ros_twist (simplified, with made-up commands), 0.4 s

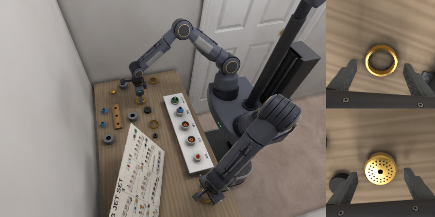R 578 -255 870, 0 0 -100, -4 -100 0, 76. L 390 392 858, 0 0 -100, 21 -98 0, 76. Base. Camera 648 570 1812, -16 -59 -79, -97 25 0

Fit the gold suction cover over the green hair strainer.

right_twist: {linear: {x: 0.000, y: 0.001, z: -0.021}, angular: {x: 0.00, y: 0.00, z: 0.00}}
right_gripper: {position: 0.076}
left_twist: {linear: {x: 0.000, y: 0.000, z: 0.000}, angular: {x: 0.00, y: 0.00, z: 0.00}}
left_gripper: {position: 0.076}
cmd_vel: {linear: {x: 0.000, y: 0.000}, angular: {z: 0.000}}
